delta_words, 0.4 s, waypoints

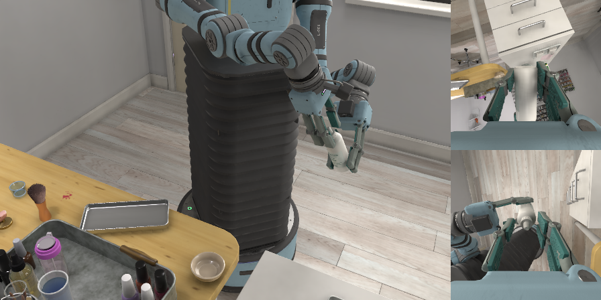R 220 499 774, 43 88 18, -51 40 -76, 44. L 268 597 792, -27 58 -77, 82 -29 -50, 38. Camera 721, 0 58 81, 100 0 0

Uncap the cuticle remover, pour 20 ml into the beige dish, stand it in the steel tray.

R right 0 tipaway 0 close 33 L right 0 close 12
